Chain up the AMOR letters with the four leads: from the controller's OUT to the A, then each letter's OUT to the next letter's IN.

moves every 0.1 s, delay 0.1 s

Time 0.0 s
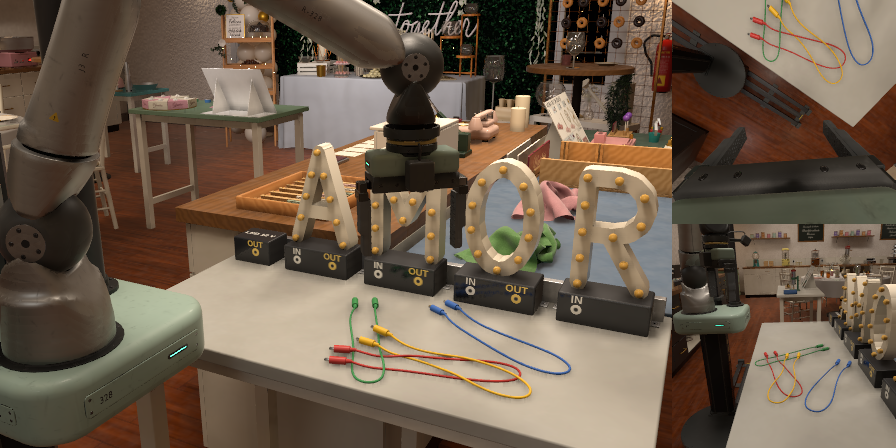C517 R522570459502600499598498517110e439473460

hold
B500500502
B501500507
B503500513
B505500520
B506500527
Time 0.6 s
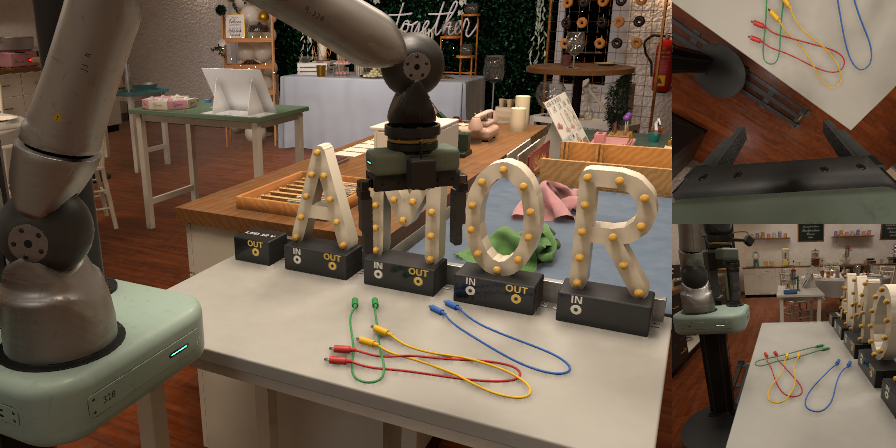C517 R524570464502600499598498521110e440473461

B507500534
B509499540
B511499545
B513499550
B514497556
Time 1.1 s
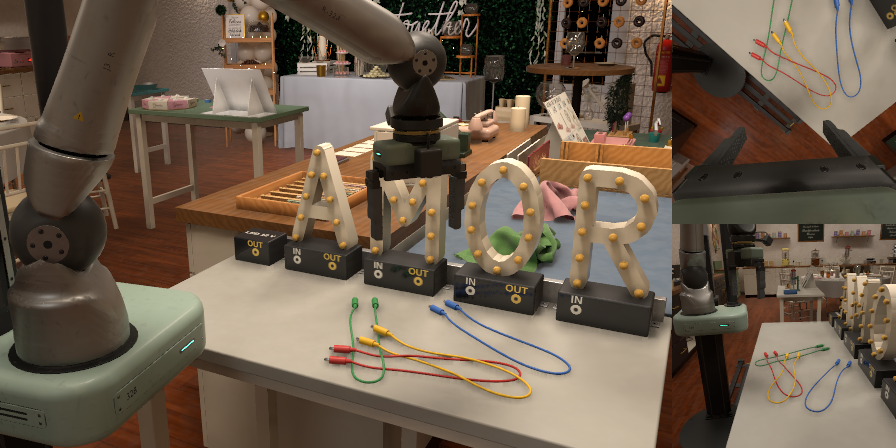C517 R527570482502600499593498536110e445473466

B515497560
B516496565
B517494569
B519494573
B520492575
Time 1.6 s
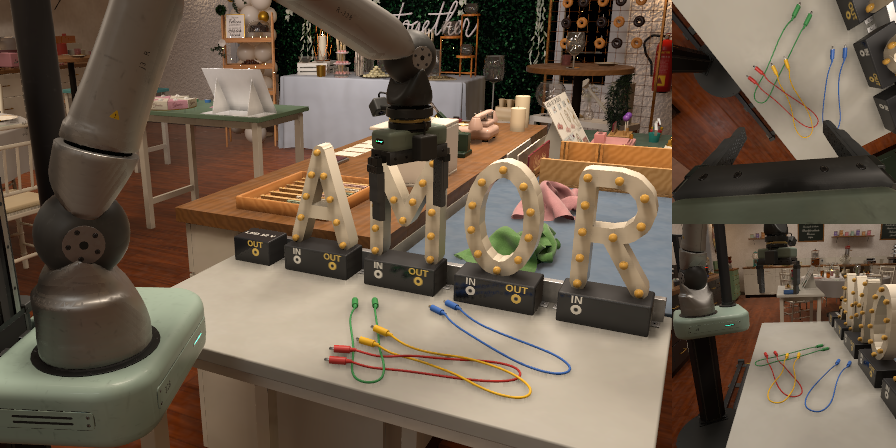C517 R527570509503600500581498559110e451473473

B520489577
B520488579
B520487581
B520486582
B519484583
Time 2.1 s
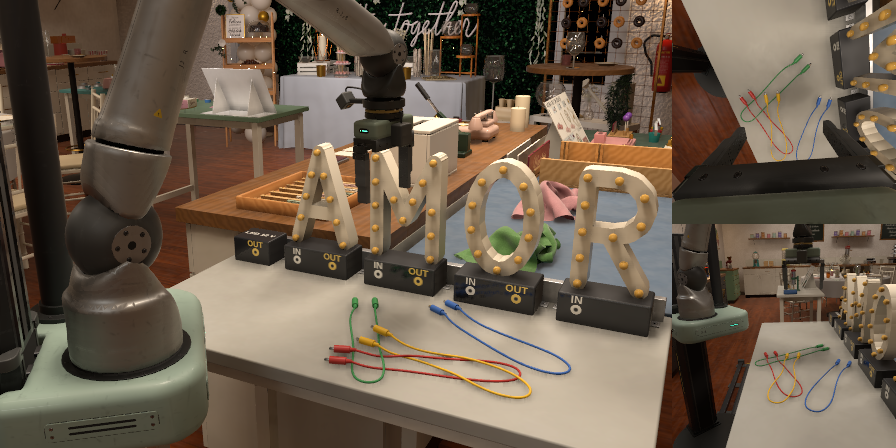C517 R517570536503600500559498581110e457473479

B517483583
B516483581
B514482579
B513481578
B511482576
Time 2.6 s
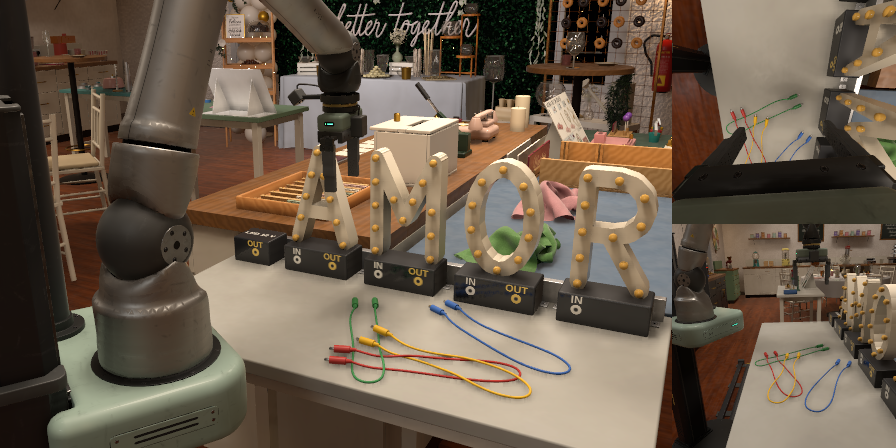C517 R498570555502600501531498595110e458473482

B509482573
B508483569
B507484565
B505485560
B503486556
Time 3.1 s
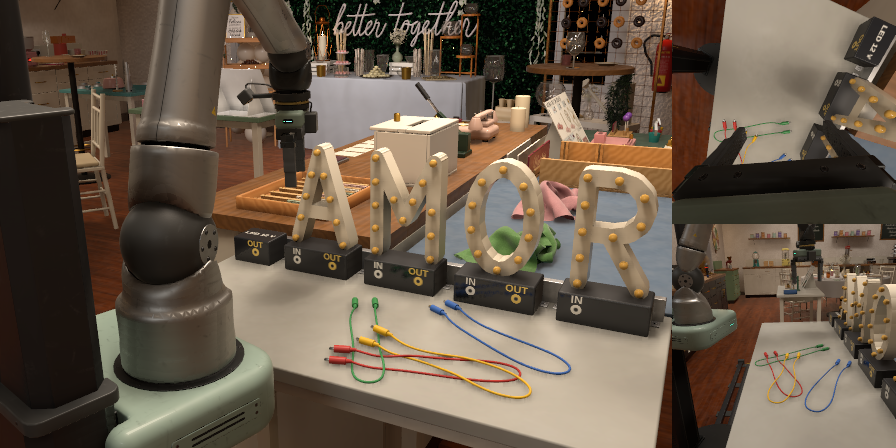C517 R476570564502600502505498600110e456473483

B502488551
B502490545
B502491539
B501492533
B500494527
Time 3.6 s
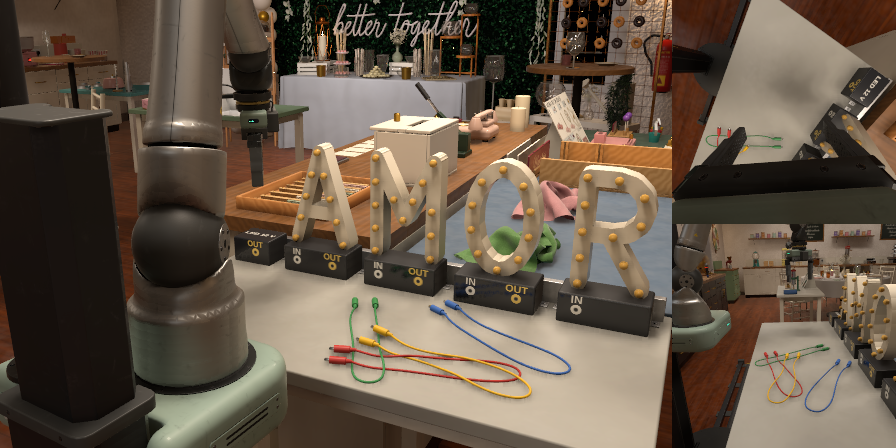C517 R460570565502600502488498599110e454473482

B500496521
B500497514
B500498507
hold
hold
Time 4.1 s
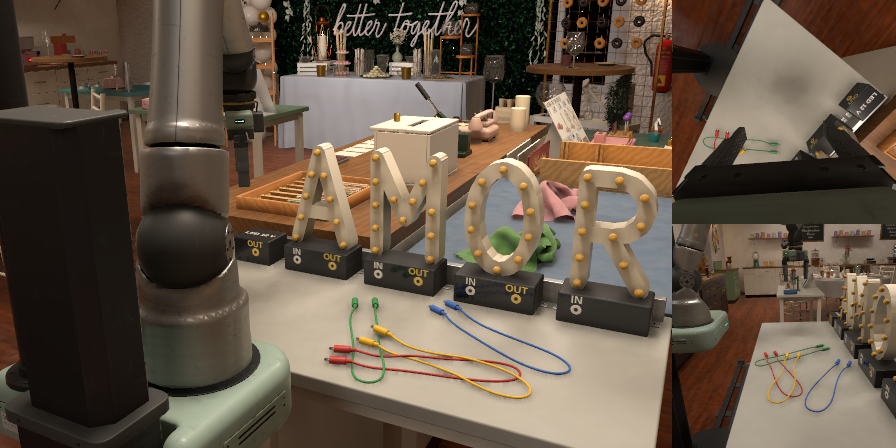C517 R455570565501600502483498599110e453473481

R507499499500508502460
R514498499499515504460
R517497499499517505460
R516497499500518505462
R516497498501518505500
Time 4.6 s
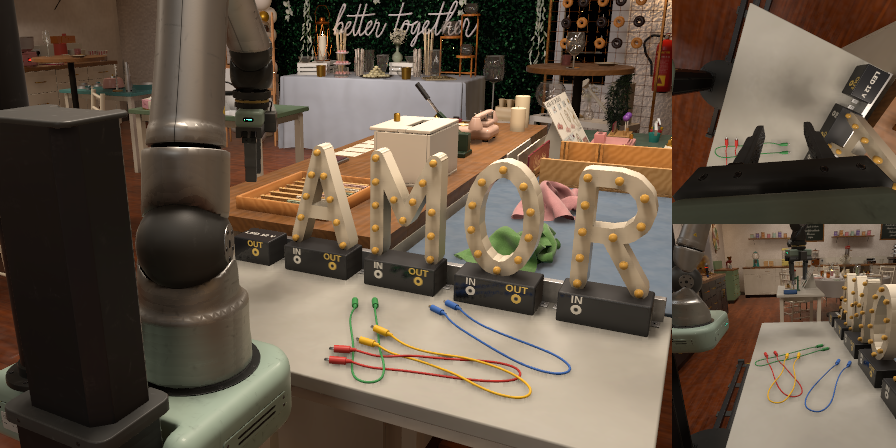C517 R461569564495600502509498600032e456473481

R517497498501517505500
R516497498501517505500
R516498498501517505500
R516498498501517505500
R516497499502518505500
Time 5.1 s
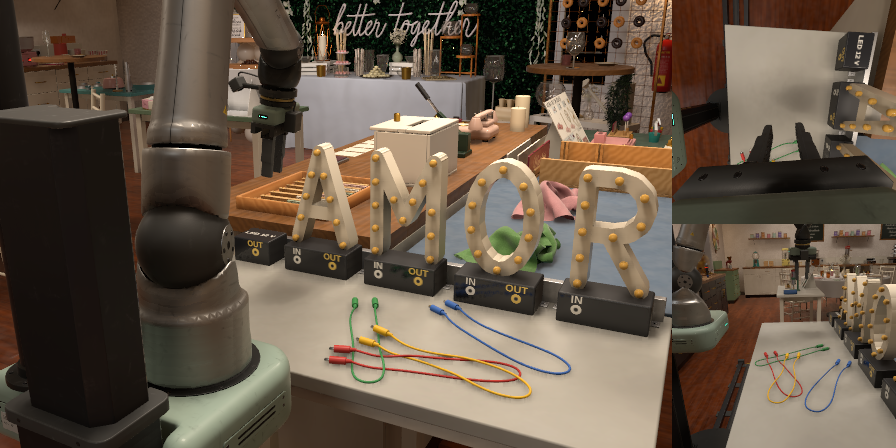C517 R471567563487599507542499591032e459473478

R516497499503518504500
R517497498502517504500
R516497498502517504500
R516498499503518504500
R516498498504518504500
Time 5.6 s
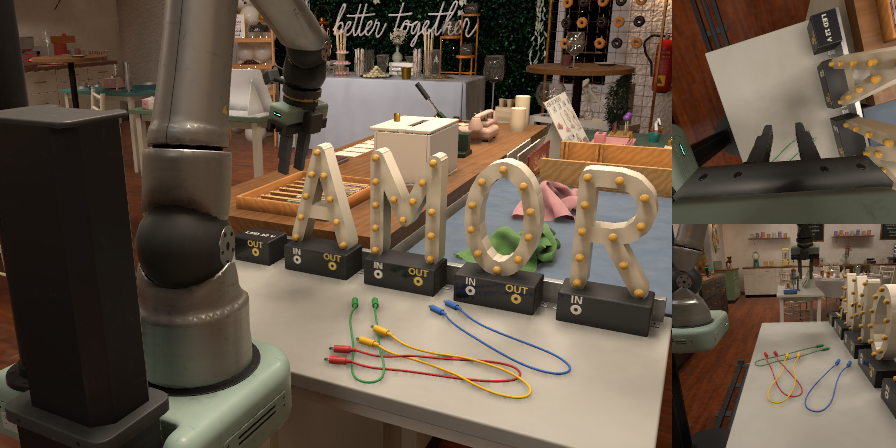C517 R480566562483597518570499571032e460471475

R516497499504517503500
R516497498504517503500
R516497498504517503500
R517497498504517502500
R516497499504517502500
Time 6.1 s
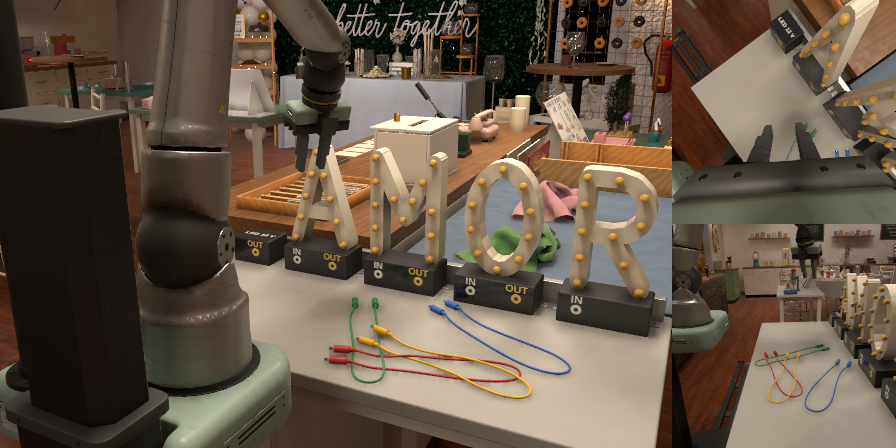C517 R489564561486594531590499544032e461470470

R516498499505518502500
R516498499505518502500
R516497498505517501500
R516497498505517501500
R516497498505517501500
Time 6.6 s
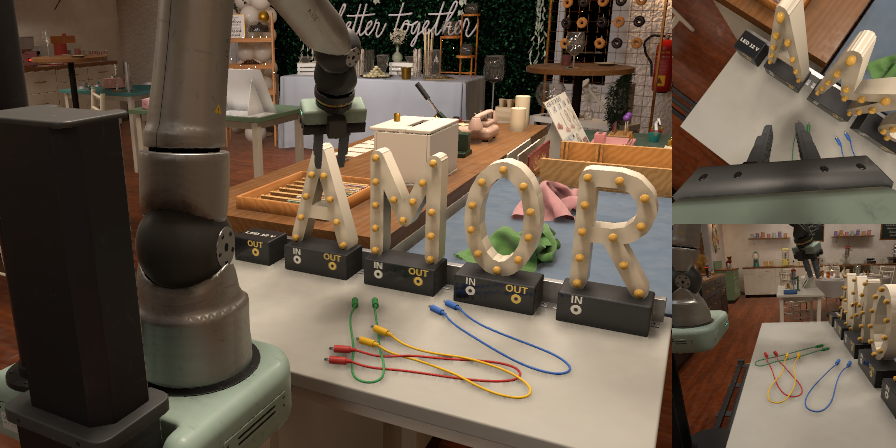C517 R498563560495590543599500511032e460469465

R516497498505517500500
R516497499505518500500
R515498499504517500500
R509498499502510499500
hold
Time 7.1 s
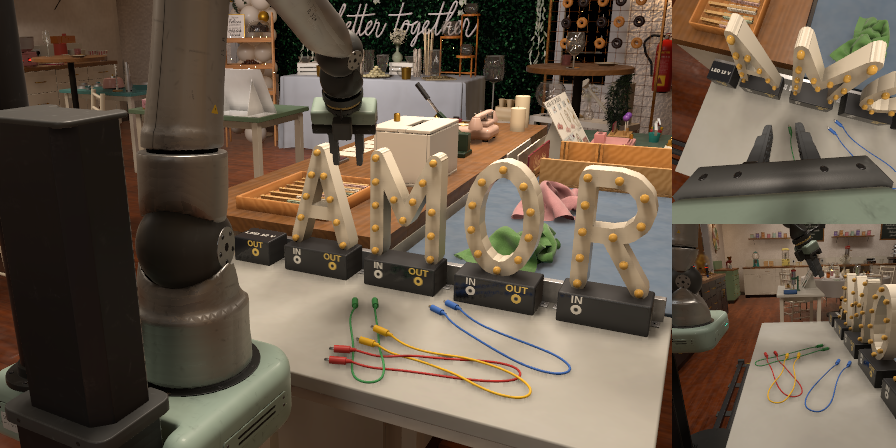C517 R505561559509587549598500482032e459468462

R500500500
hold
hold
R500502500
R500507500e499507500
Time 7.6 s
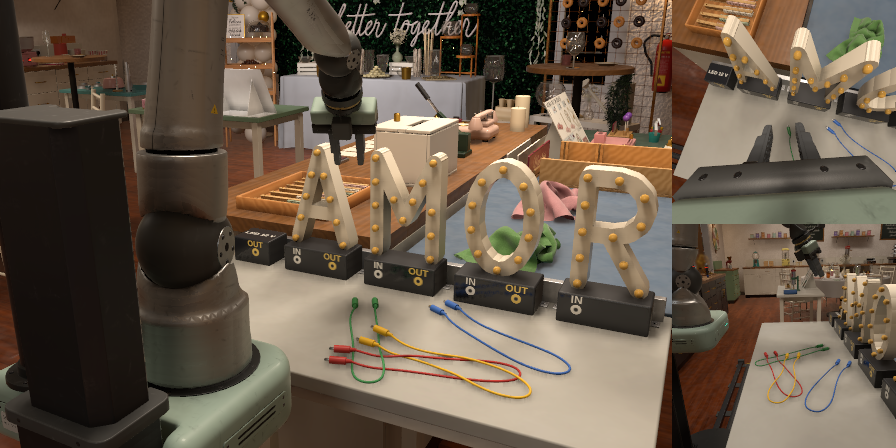C517 R505562559509587549598500482032e459468462

R500512500e499513500
R500515500e500516499
R500518500e500518500
R500523500e500520501
R500525500e501521502
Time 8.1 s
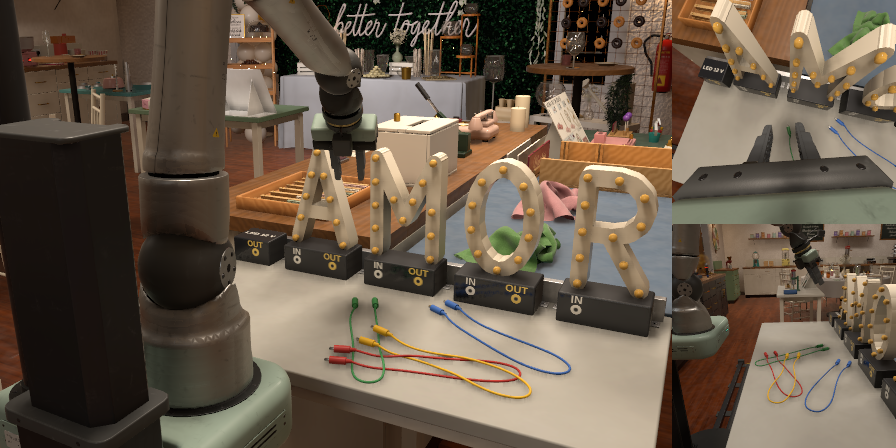C517 R505572559509587549598500482032e459477462

R500524500e500521501
R500521500e500521500
R500519500e500520499
R500519500e500520500
R500521500e500520500
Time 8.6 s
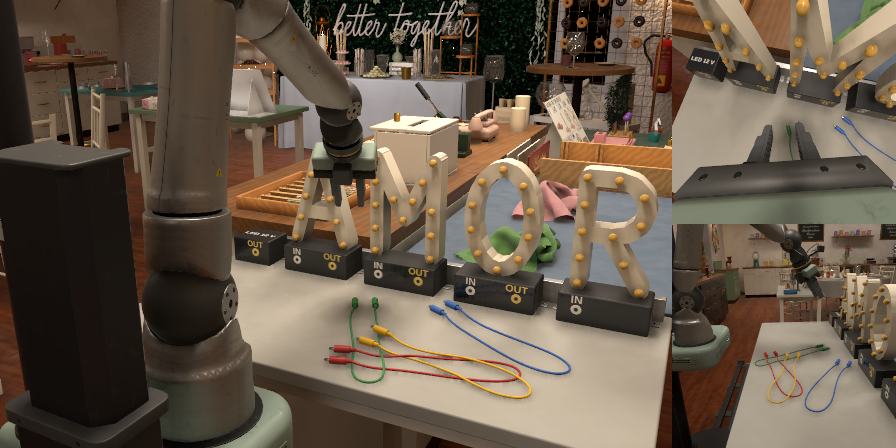C517 R506584559509587549598500482032e459489463

R500520500e500520500
R500520500e500520500
R500519500e500520500
R500519500e500520499
R500520500e500520500
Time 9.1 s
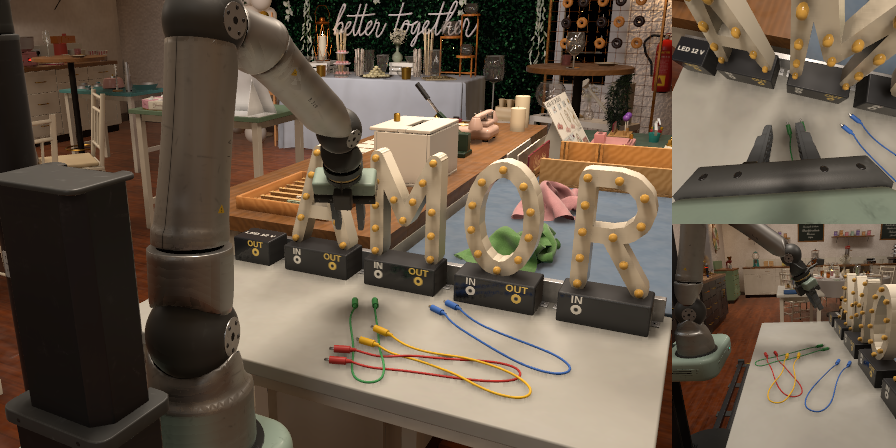C517 R506595559509587549598500482032e459500463

R500520500e500520500
R500520500e500520500
R500520500e500520500
R500521500e500520500
R500520500e500520500
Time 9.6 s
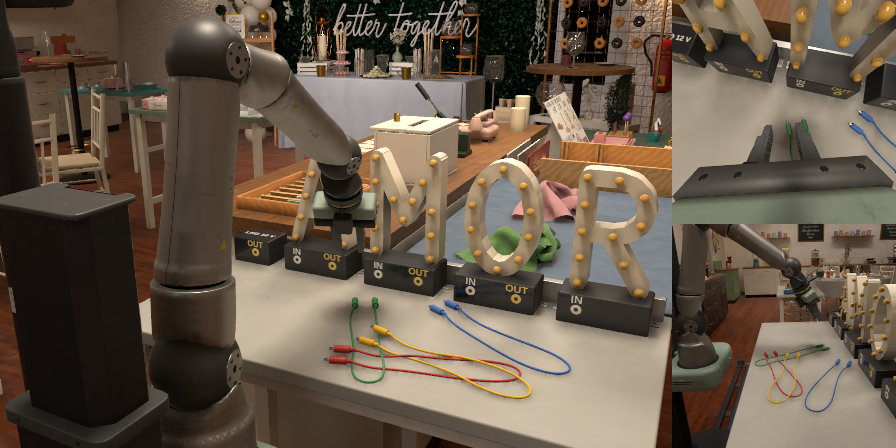C517 R505606559509587549598500482032e459511463

R500519500e500520500
R500518500e499520499
R500520500e500520500
R500520500e500520500
R500520500e500520500
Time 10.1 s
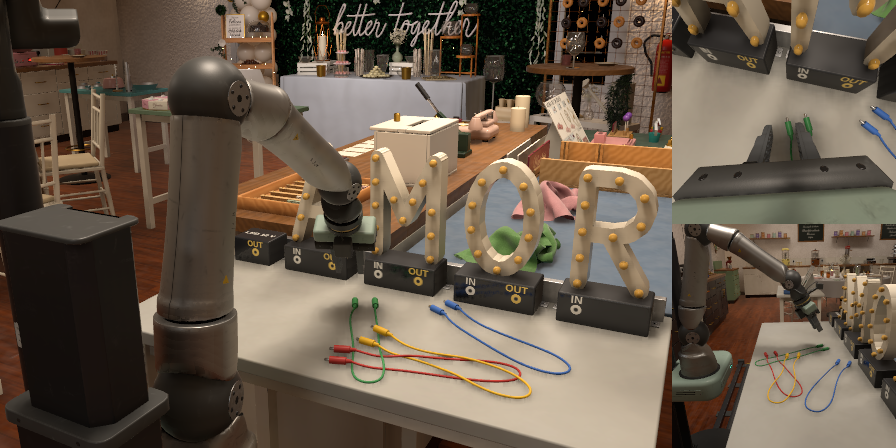C517 R506618559509587549598500482032e459523463

R500519500e500520499
R500517500e499520498
R500513500e499518497
R499508500e499512498
R500504500
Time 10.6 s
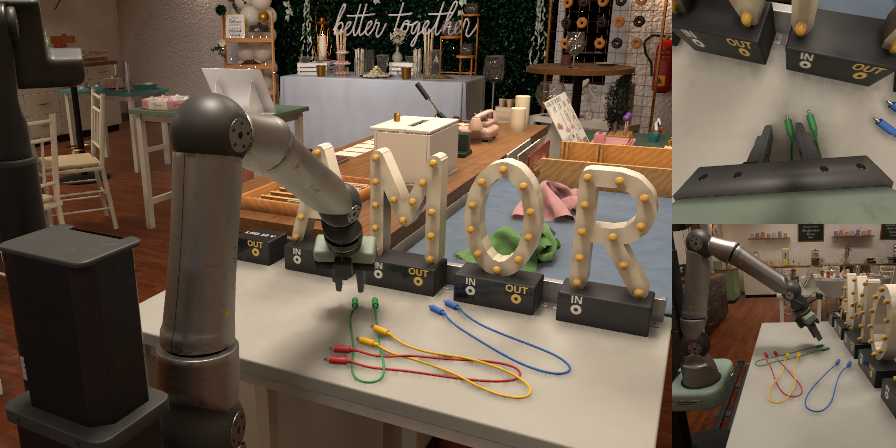C517 R506625559509587549598500482032e459532462

hold
hold
hold
R505510501501500501500
R508518502
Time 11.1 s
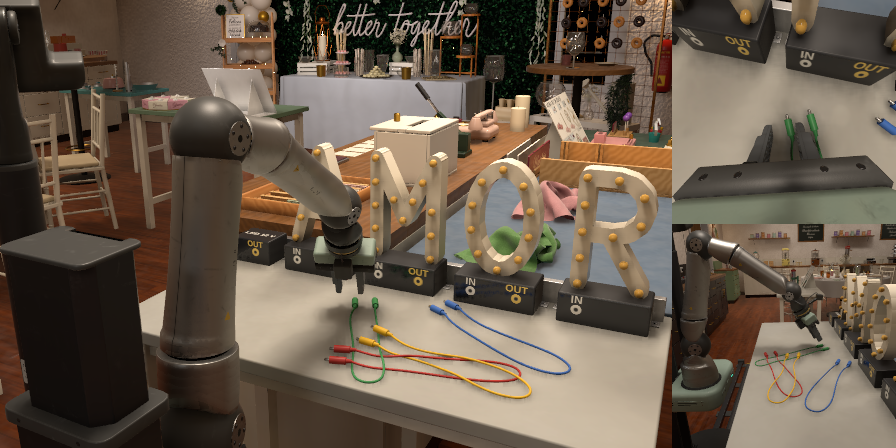C517 R506627560509586550598500482032e460533463

R506518501
R502513500
R501508500
hold
hold
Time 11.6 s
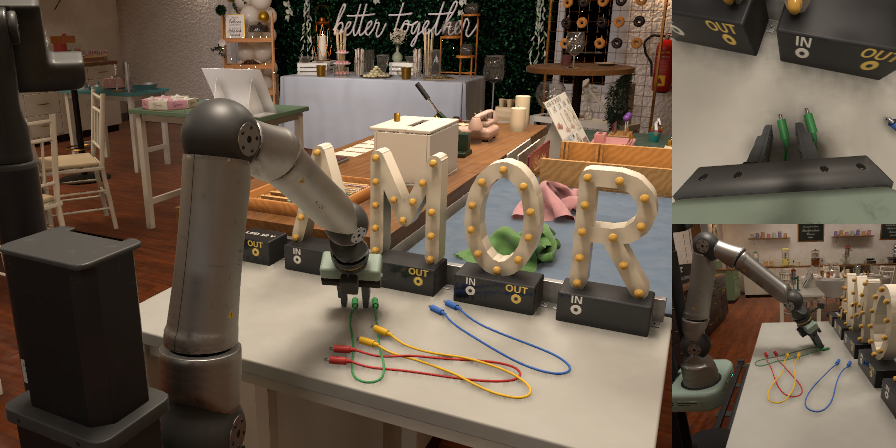C517 R508633560509586550598501482032e461534467

hold
R500500500500500500468
hold
hold
hold
R500494500
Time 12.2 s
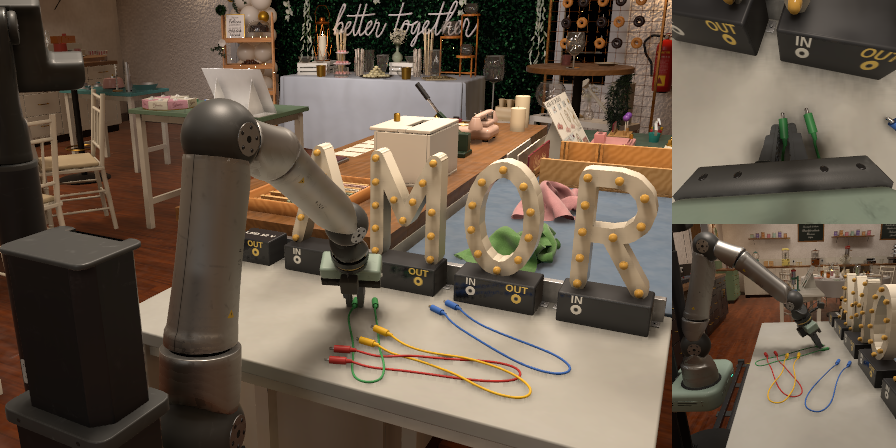C517 R508633560509586550598501482012e461534467

R499483501500501500500
R492474506500502500500
R482470514500504500500
R472476522499505500500
R464488528500505500500
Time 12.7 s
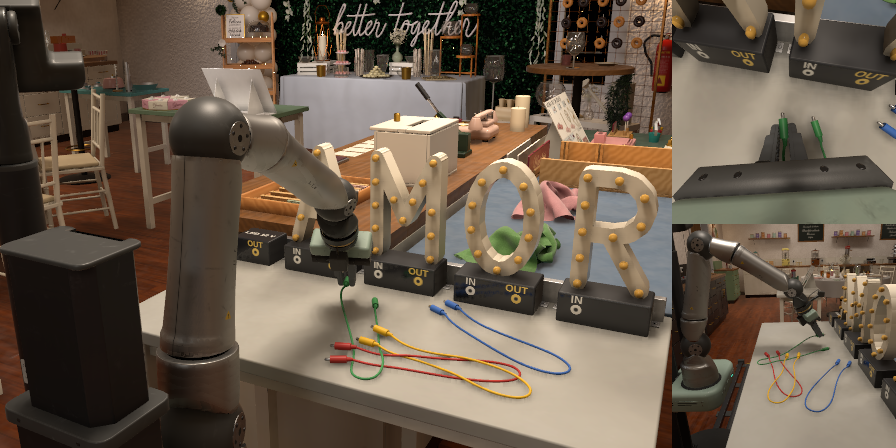C517 R501621566511587549597500477012e458532463

R459496532500506500500
R458498533500506500500
R458499533500506500500
R459500533501506500500
R458500533501505500500
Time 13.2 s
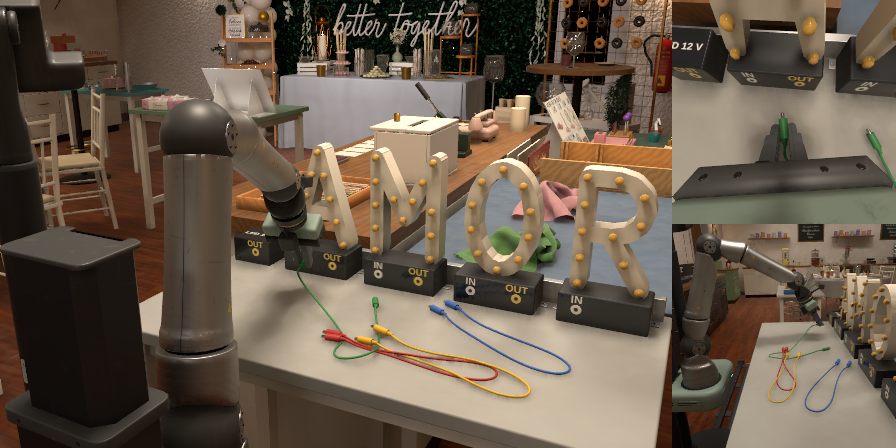C517 R478619584517586547594500466012e452535474

R458500532501505500500
R459501532500506500500
R459502533500506500500
R460506532501505500500
R463510530501505501500e475519529
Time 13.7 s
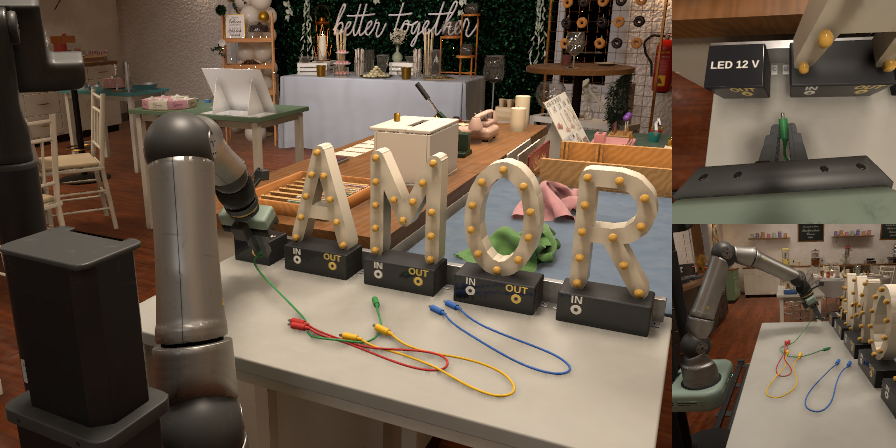C517 R455621602522586546590500456012e441542489

R473514526500504501500e479519527
R486515520500503500500e488516522
R497512513
hold
R500501501
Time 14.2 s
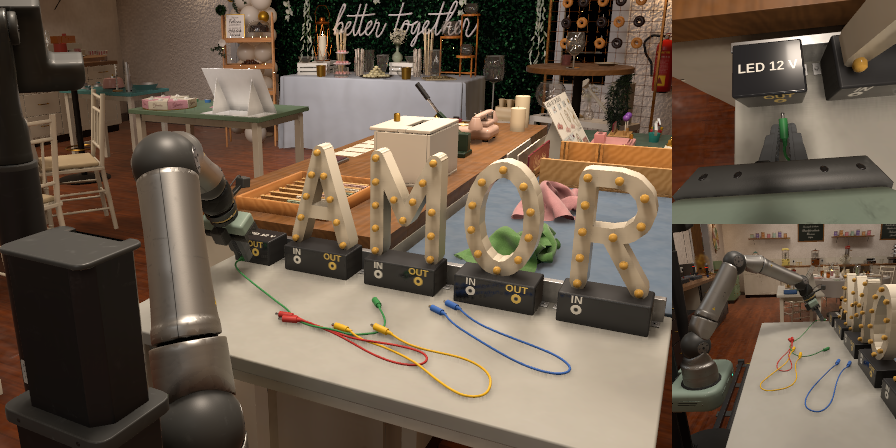C517 R447627612524586544588501452012e435549499

hold
hold
R503501505
R505502511
R505502511
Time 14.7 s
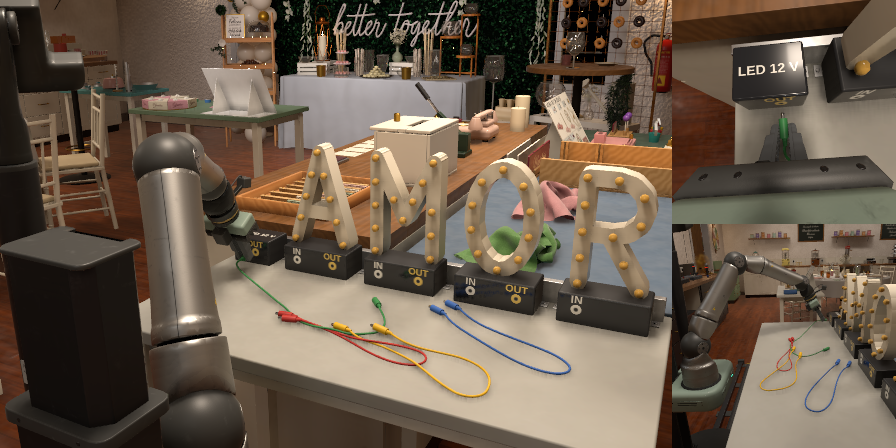C517 R448627614524587544588501452012e436551501

R505500508
R504499507
R505500508
R505500508
R506500509
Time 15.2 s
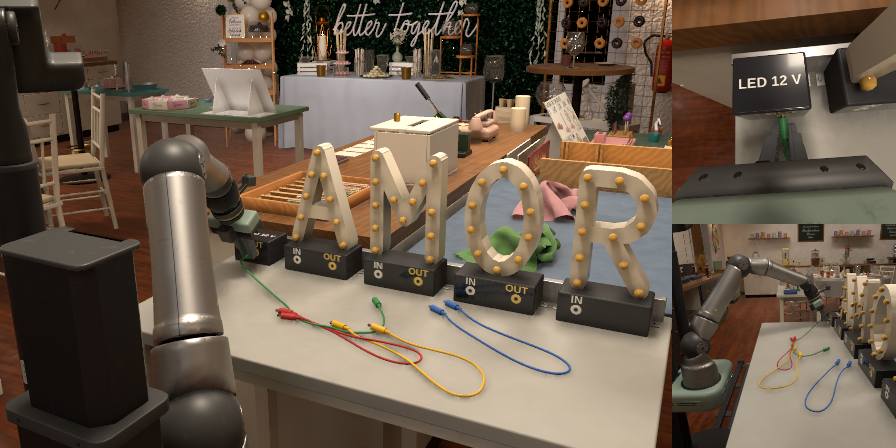C517 R450627617523587543588500452012e437553504

R506500510
R505500508
hold
hold
hold
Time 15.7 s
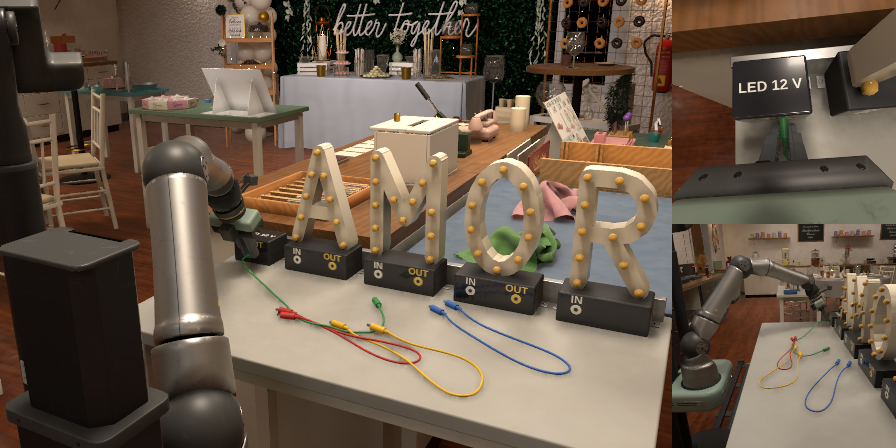C517 R450627618523588543588500452012e437554506

hold
hold
hold
hold
R502500503
R500499499
